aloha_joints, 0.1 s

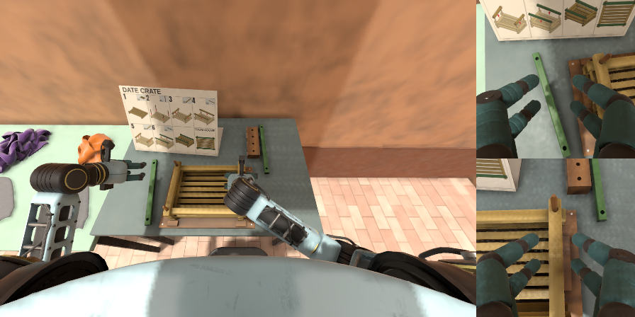R joints 6 11 -58 120 -20 -94 146, 385 -9 936, 59 -1 -81, -2 -100 0, 38, tips 19 -27 131, 19 27 131, -19 27 132, -19 -27 131. L joints -26 27 26 134 41 -78 85, 402 359 985, 57 -9 -82, -15 -99 0, 38, tips 19 27 131, 19 -27 131, -19 -27 131, -19 27 131. Torso joints 802. Base. Head 0 57. Camera 121 1 1489, 54 0 -84, 0 -100 0
[-0.462, 0.478, 0.453, 2.343, 0.724, -1.370, 1.477, 0.34, 0.019, 0.027, 0.131, 0.019, -0.027, 0.131, -0.019, -0.027, 0.131, -0.019, 0.027, 0.131, 0.108, 0.186, -1.006, 2.087, -0.344, -1.648, 2.540, 0.34, 0.019, -0.027, 0.131, 0.019, 0.027, 0.131, -0.019, 0.027, 0.132, -0.019, -0.027, 0.131, 0.802, 0.000, 0.000, 0.000, -0.001, 1.001]

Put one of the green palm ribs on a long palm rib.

[-0.462, 0.478, 0.454, 2.344, 0.724, -1.371, 1.478, 0.34, 0.019, 0.027, 0.131, 0.019, -0.027, 0.131, -0.019, -0.028, 0.131, -0.019, 0.027, 0.131, 0.159, 0.138, -1.004, 2.188, -0.334, -1.808, 2.483, 0.34, 0.019, -0.027, 0.131, 0.019, 0.027, 0.131, -0.019, 0.027, 0.132, -0.019, -0.028, 0.131, 0.802, 0.000, 0.000, 0.000, -0.002, 1.001]
